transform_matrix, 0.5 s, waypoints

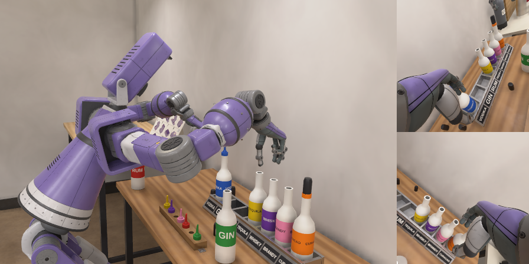R 484 -396 366, 0 0 -100, 99 12 0, 52, tips 15 14 124, 24 80 125, 6 80 125, -10 40 66. L 459 46 302, 0 0 -100, -85 53 0, 52, tips 15 -13 125, 23 -80 125, 7 -80 126, -10 -40 66. Base. Camera -205 -1298 703, 43 88 -22, 90 -43 2
right matrix: -0.118 0.993 -0.003 0.484 0.993 0.118 0.001 -0.396 0.001 -0.003 -1.000 0.366; gripper: 0.052; thumb: 0.015 0.014 0.124; index: 0.024 0.080 0.125; middle: 0.006 0.080 0.125; ring: -0.010 0.040 0.066
left matrix: -0.533 -0.846 0.001 0.459 -0.846 0.533 -0.001 0.046 0.000 -0.002 -1.000 0.302; gripper: 0.052; thumb: 0.015 -0.013 0.125; index: 0.023 -0.080 0.125; middle: 0.007 -0.080 0.126; ring: -0.010 -0.040 0.066
base: 0.000 0.000 0.000

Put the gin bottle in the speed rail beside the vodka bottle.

right matrix: -0.266 0.964 -0.006 0.382 0.964 0.266 0.003 -0.316 0.005 -0.005 -1.000 0.282; gripper: 0.056; thumb: 0.015 0.012 0.124; index: 0.024 0.082 0.125; middle: 0.006 0.082 0.125
left middle: 0.007 -0.081 0.126
